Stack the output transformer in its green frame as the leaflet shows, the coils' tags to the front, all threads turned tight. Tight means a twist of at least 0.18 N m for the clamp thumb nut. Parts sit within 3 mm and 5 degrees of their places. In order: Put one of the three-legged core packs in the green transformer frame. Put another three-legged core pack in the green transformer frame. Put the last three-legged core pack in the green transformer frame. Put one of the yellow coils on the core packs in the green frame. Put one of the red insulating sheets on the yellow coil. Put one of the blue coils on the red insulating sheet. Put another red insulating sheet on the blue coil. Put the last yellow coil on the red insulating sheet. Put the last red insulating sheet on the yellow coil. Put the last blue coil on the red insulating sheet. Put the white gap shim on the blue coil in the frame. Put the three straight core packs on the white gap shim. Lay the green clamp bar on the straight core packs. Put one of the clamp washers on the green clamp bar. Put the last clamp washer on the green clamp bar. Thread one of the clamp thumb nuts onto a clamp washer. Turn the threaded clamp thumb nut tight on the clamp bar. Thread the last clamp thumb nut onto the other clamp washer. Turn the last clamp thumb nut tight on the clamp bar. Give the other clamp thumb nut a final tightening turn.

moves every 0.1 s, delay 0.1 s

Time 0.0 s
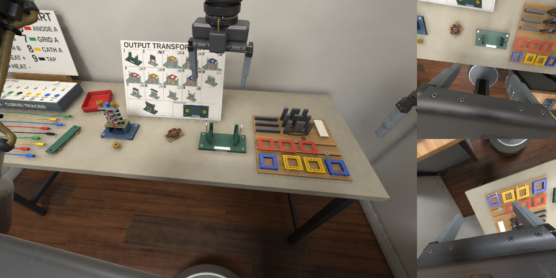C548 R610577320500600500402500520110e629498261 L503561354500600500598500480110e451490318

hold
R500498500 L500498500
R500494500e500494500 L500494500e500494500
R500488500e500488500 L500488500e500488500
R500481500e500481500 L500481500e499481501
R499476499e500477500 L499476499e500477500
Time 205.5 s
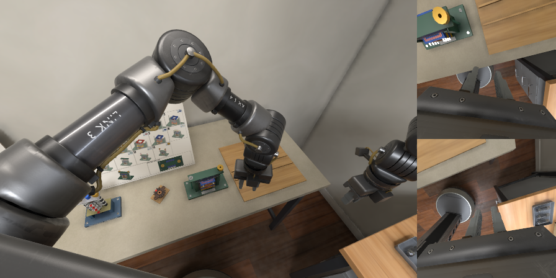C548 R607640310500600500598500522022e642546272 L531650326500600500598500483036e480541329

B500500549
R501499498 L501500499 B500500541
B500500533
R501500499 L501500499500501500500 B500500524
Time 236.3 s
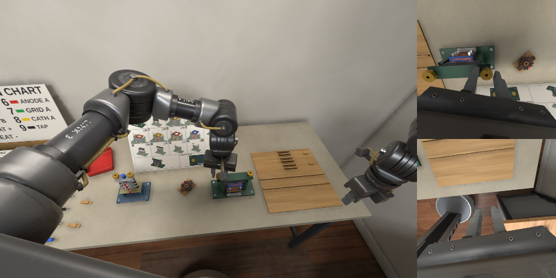C548 R608640310500600500598500522022e644546268 L507658342500600500400500498032e452564341

L500500499500435501500e502497500
L500500499500435500500
L500499500500435500500e500498500
L499501500500435500500
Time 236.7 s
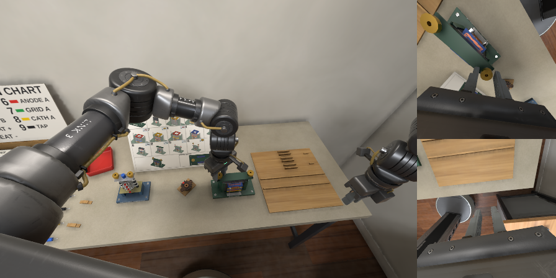C548 R607639310500600500598500522022e644546268 L507657342500600500437500422032e452564341

L500499501500435500500e502497500
L499500500500434500500e499502500
L500499500500434500500e503495501
L500500499500435500500
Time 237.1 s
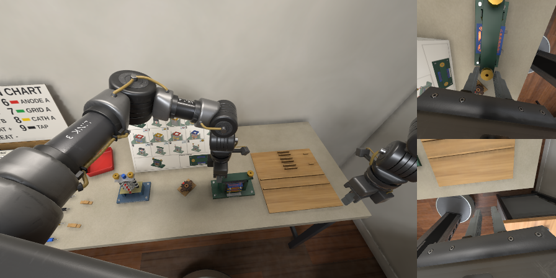C548 R608640310500600500598500522022e644546268 L507658342500600500518500402032e452564341

L500499500500436500500e501498500
L499500500499439500478
L500500500500459500500e501499500
L500501499500481500500
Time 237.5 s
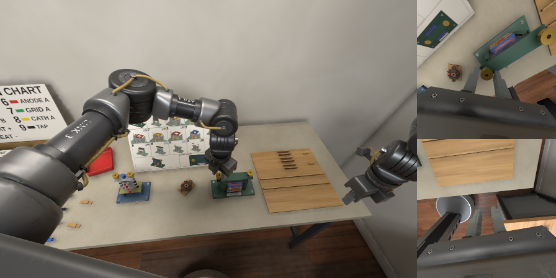C548 R608640310500600500598500522022e644546268 L507657342500600500584500446030e452565341

hold
L500500500500504500500
L500500500500525500500
L500500500500549500500
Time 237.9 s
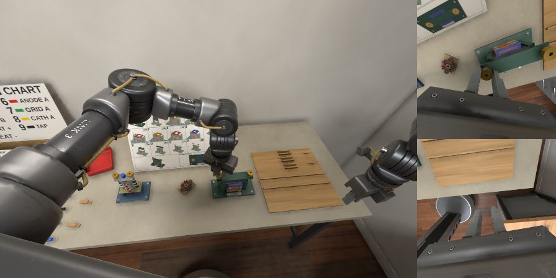C548 R608639310500600500598500522022e644545268 L507657342500600500587500450025e452563341

L500500500500564500500
L500500500500567500500e508483500
L500500500500568500500
L500500500500568500500
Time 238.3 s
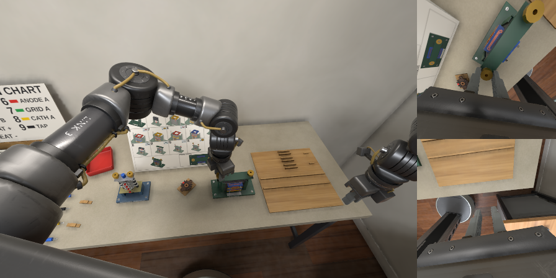C548 R608639310500600500598500522022e644546268 L507657342500600500523500403025e455558341

L500500500500568500500e510482499
L500500500500568500500
L500500500500568500500
L500500500500568500500e511482497
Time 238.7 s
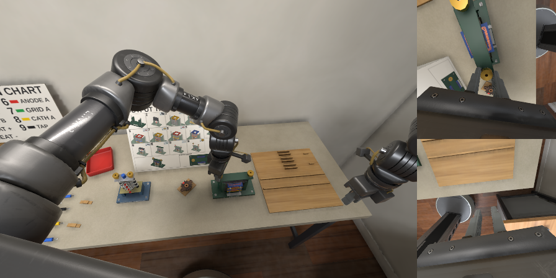C548 R608639310500600500598500522022e644546268 L507657342500600500438500421025e458551341

L500500500500568500500e506488499
L500500500500568500500
L500500500500568500500e501497500
L500500500500568500500e498501501
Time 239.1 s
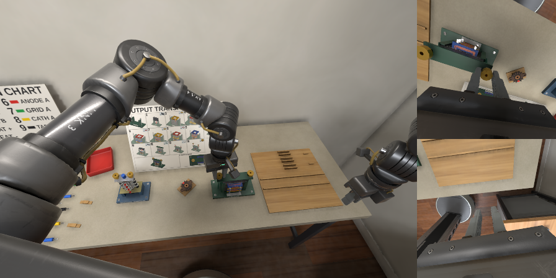C548 R608640310500600500598500522022e644546268 L507657342500600500400500499025e461548340

L500500500500568500500
L500500500500568499500e499501500
L500500500500568499500e499501500
L500500500500568500500e498502501
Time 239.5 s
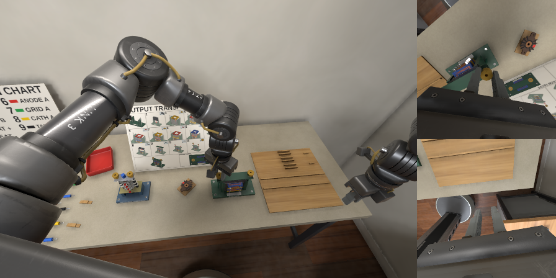C548 R608639310500600500598500522022e644546268 L507657342500600500437500577025e460548340

L500500500500568500500e498502501
L500500500500567500500
L500500500500568500500e500499500
L500500500500569500500e498500501
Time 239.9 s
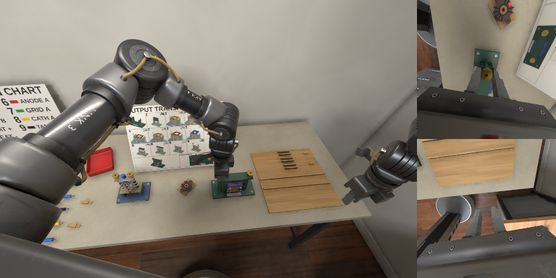C548 R608639310500600500598500522022e644546268 L507657342500600500521500598025e461547340

L500500500499568500500
L500500500499568500500
L500500500500568500500
L500500500500564500500
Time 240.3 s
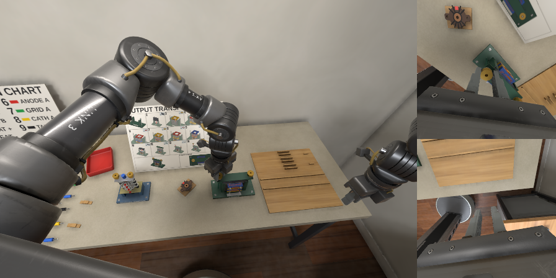C548 R608640310500600500598500522022e644546268 L508658342500600500589500545025e463545339

L500500500500543500500
L500500500500519500500
hold
hold
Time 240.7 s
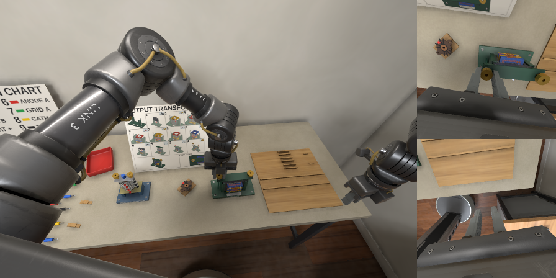C548 R608640310500600500598500522022e644546268 L507658342500600500600500497025e465542338

hold
L500500500500500500510
L500500500500500500507
hold
hold
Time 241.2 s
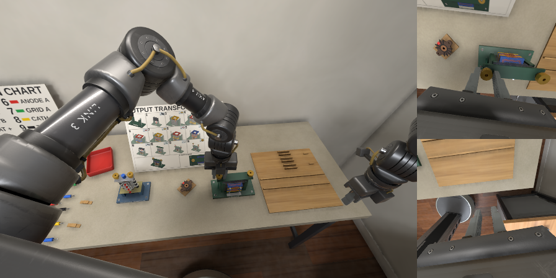C548 R608640310500600500598500522022e644546268 L507658342500600500600500497032e465542338

L499500500500487500500
L499500500500463500500
L500500500500443500500
L500500500500433500500
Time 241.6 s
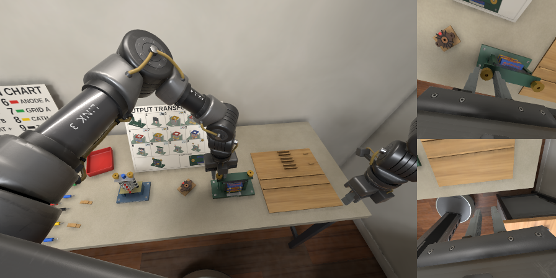C548 R608640310500600500598500522022e644546268 L507658342500600500594500535032e462545339

L500500500500432500500
L499500500500432500500
L499500500500433500500
L500500500500433501500
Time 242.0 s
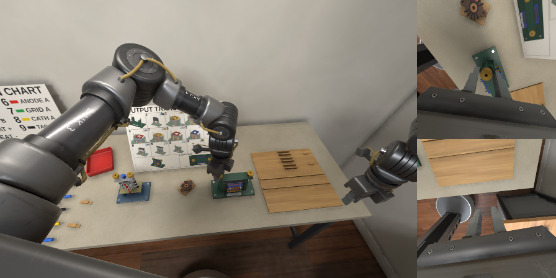C548 R608640310500600500598500522022e644546268 L507658342500600500530500595032e457552341

L500500500500433501500
L500500500500432500500
L500500500500432500500
L500500500500432500500e493514500
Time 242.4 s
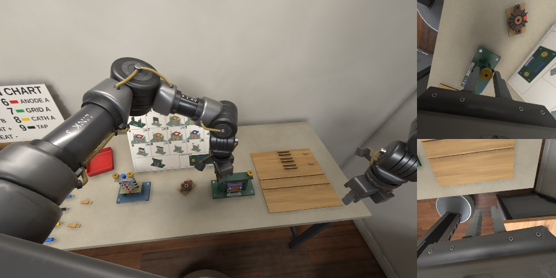C548 R608640310500600500598500522022e644546268 L507657342500600500445500584032e454559341

L500500499500432500500
L500500499500433500500
L500500500500433501500e500505500
L500500500500433501500
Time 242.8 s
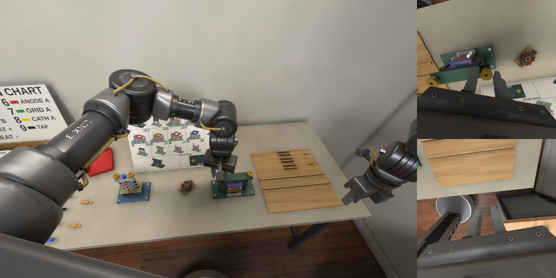C548 R608640310500600500598500522022e644546268 L507658342500600500400500509032e452564341

L500500500500433501500e502497500
L500500499500432500500e500499500
L500499500500432500500e501497500
L499500500500432500500e499501500
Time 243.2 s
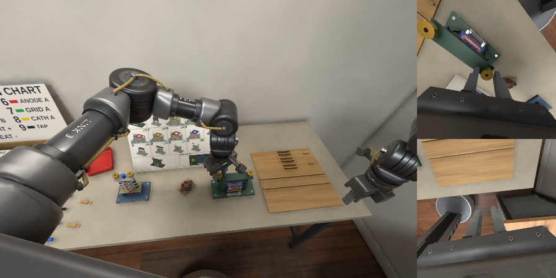C548 R608639310500600500598500522022e644546268 L507657342500600500430500428032e452563341

L499500500500433500500e499502500
L500500500500433500500e500502500
L500500500500433500500e501500500
L500500500500432500500e501499500
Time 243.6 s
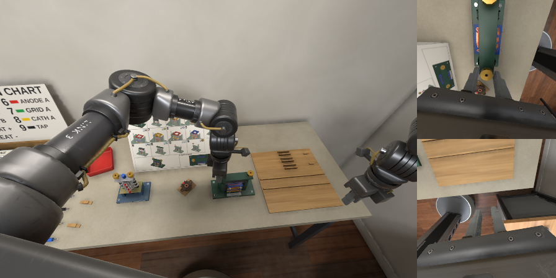C548 R608640310500600500598500522022e644546268 L507658342500600500512500401032e452564341

L500500500500432500500e501500500
L500500500500432500500
L500500500500445500478
L499500500500470500500
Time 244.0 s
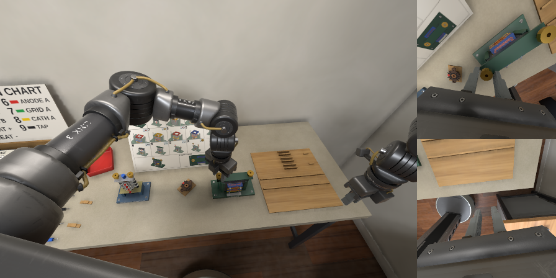C548 R608640310500600500598500522022e644546268 L507658342500600500583500444032e451566341

L499500500500490500500
hold
hold
hold
L500499500500513500500
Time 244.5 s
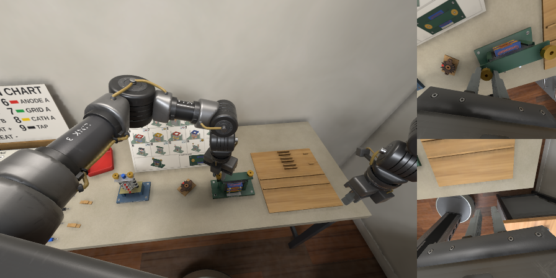C548 R607640310500600500598500522022e644546268 L507658342500600500587500451025e451567341

L500499500500537500500e504489501
L500499500500557500500
L500499500500566500500
L500499500500568500500e507482500
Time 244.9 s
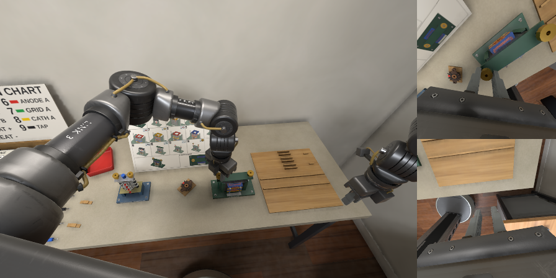C548 R608639310500600500598500522022e644546268 L507658342500600500552500415025e453563341

L499499500500568500500
L499500500500568500500
L499500500500568500500e510482500
L499500500500568500500
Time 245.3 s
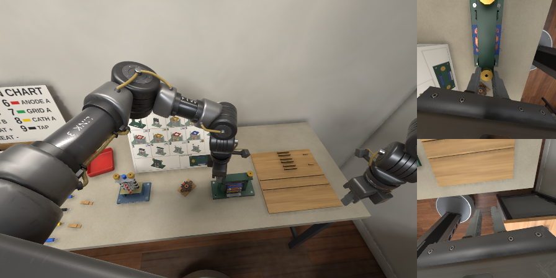C548 R608641310500600500598500522022e644547269 L507659342500600500466500406025e455557341

L500499500500568500500
L500499500501567500500
L500499500501568500500
L500499500500568500500
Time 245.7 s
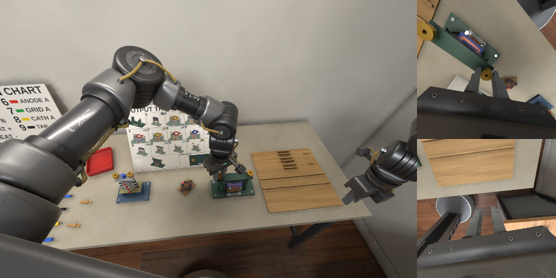C548 R608639310500600500598500522022e644546268 L507658342500600500405500468025e459550340

L500499500500568500500e503496499
L500500500500568500500
L500500500500568500500e498502501
L500500500500568499500e497501501
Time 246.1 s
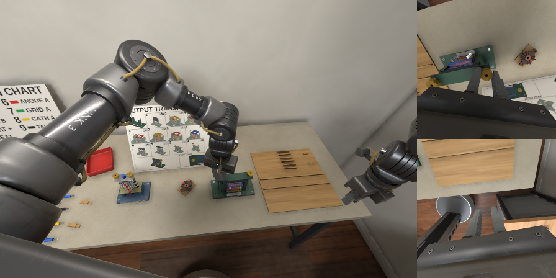C548 R608640310500600500598500522022e644546268 L507658342500600500416500554025e461548340

L500499500500568499500e499499500
L500499500500568500500e500499500
L500499500500567500500e500499500
L500499500500567500500e498501501
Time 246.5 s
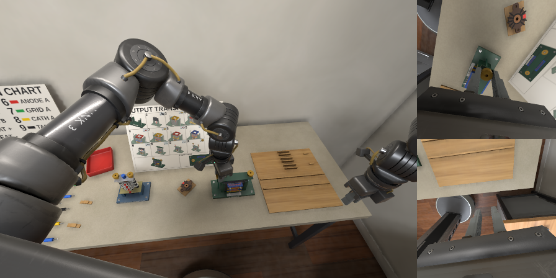C548 R608639310500600500598500522022e644546268 L507658342500600500490500599025e460548340

L500500500500568500500e500501500
L500499500500568500500e500499500
L500499500500569500500e500498500
L500499500500569500500
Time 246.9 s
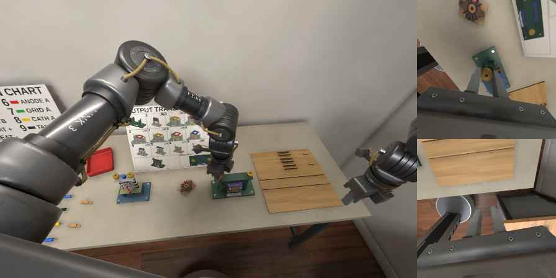C548 R608640310500600500598500522022e644546268 L507658342500600500571500570025e460548340

L500499500500568500500
L500499500500554500500
L500499500500530500500
L500499500500511500500
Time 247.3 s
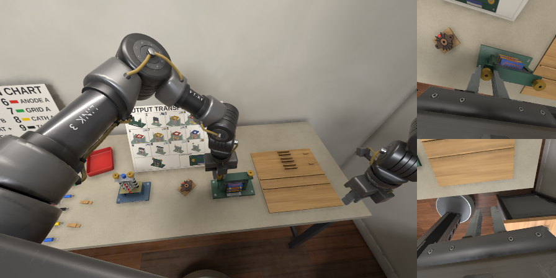C548 R608639310500600500598500522022e644546268 L507658342500600500600500498025e463544339

hold
hold
L500499500500499500510
L500499500500499500507
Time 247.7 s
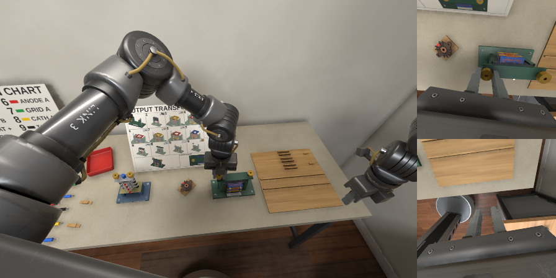C548 R608639310500600500598500522022e644546268 L507658342500600500600500494025e463544339

hold
L499500500
L499500500500496500500
L499500500500475500500
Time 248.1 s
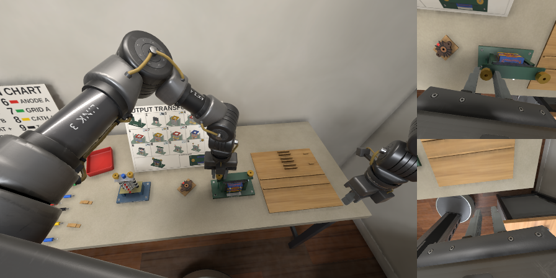C548 R608639310500600500598500522022e644546268 L507658342500600500600500495032e463544339

L500500499500452500500
L500501499500437500500
L500500500500433500500
L499500500500432500500
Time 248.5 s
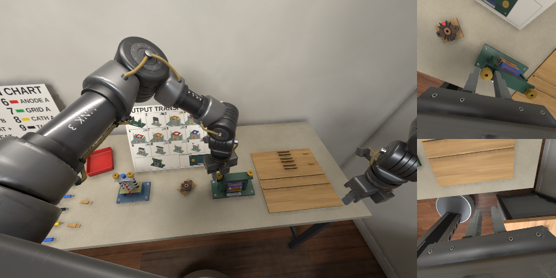C548 R608639310500600500598500522022e644546268 L507658342500600500584500554032e459550340

L500500500500432500500
L500500500500432500500
L500500500500433500500
L500500500500432500500
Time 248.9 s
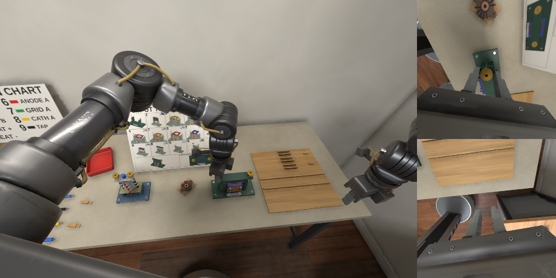C548 R608639310500600500598500522022e644546268 L507658342500600500510500599032e455557341

L500500500500432500500
L500500500500432500500e495513500
L500500499500433500500
L500500500500433500500e497508500
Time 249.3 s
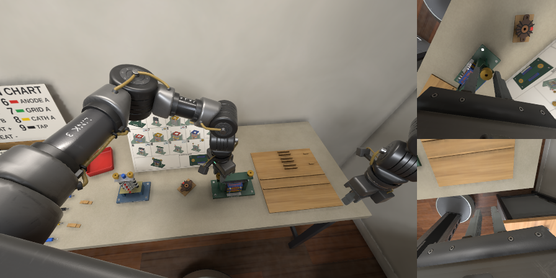C548 R608639310500600500598500522022e644546268 L507658342500600500429500570032e453562341

L500500499500432500500e499505500
L500500500500432500500e501500500
L500500500500432501500e501501499
L500500500500432501500e501501499
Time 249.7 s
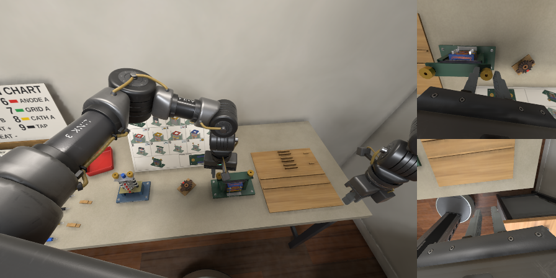C548 R608639310500600500598500522022e644546268 L507657342500600500401500488032e452563341

L500500500500432500500e500501500
L500500500500432500500e499498500
L499500500500433500500e499501500
L499499500500432500500e500500500
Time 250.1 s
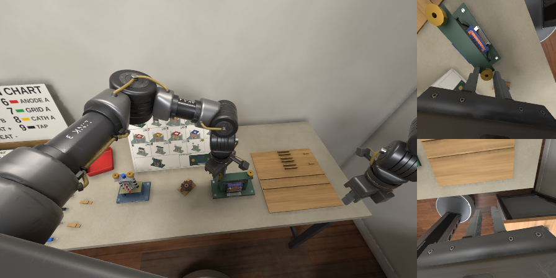C548 R608640310500600500598500522022e644546268 L507658342500600500448500415032e452564341

L499500500500432500500e500501500
L500500500500432500500e500498500
L500500499500432500500e501500500
L500500499500432500500e500500500
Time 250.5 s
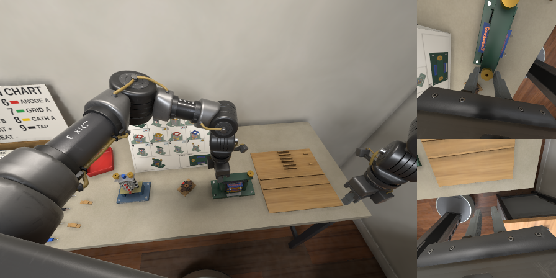C548 R608640310500600500598500522022e644546268 L507658342500600500533500406032e452564341

L500499500500436500478
L500500500500457500500
hold
L500500500500496500500
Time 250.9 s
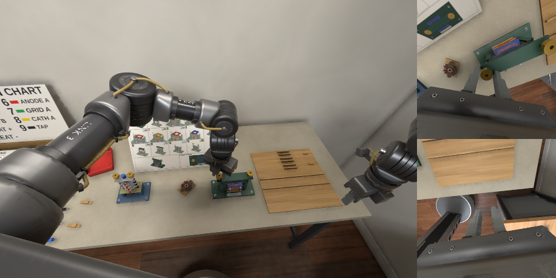C548 R608640310500600500598500522022e644546268 L507658342500600500587500450025e452566341

L500500500500504500500
L500500500500525500500e503490501
L500500500500548500500
L500500500500563500500
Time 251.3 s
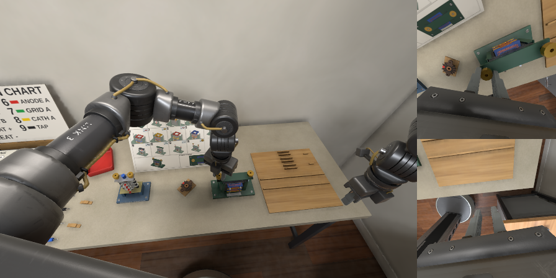C548 R608639310500600500598500522022e644546268 L507658342500600500576500435025e453563341

L500500500500567500500
L500500500500568500500e508483500
L500500500500567500500
L500500500500567500500
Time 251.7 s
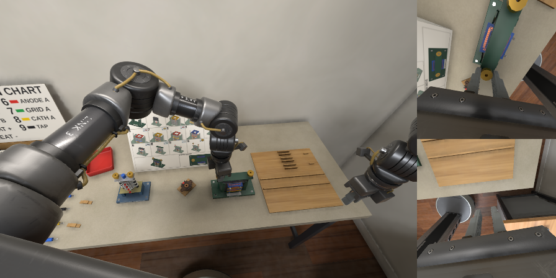C548 R608639310500600500598500522022e644546268 L507658342500600500499500400025e455557341

L500500500500567500500e510482499
L500500500500568500500
L500500500500568500500
L500500500500567500500
